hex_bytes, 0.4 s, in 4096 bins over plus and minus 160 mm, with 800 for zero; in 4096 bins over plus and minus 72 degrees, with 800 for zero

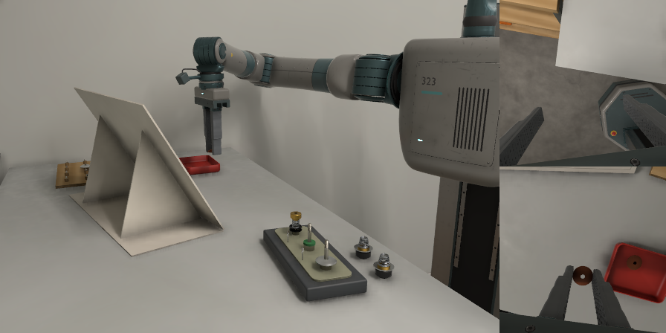R -102 277 1219, 1 100 -1, -48 1 88, 31. L 402 163 468, 0 100 0, -62 0 78, 128. Base. Camera 361, 0 26 97, 100 1 0

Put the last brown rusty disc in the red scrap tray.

780B6887D7F88027D0FE9800800800800800800000800800800
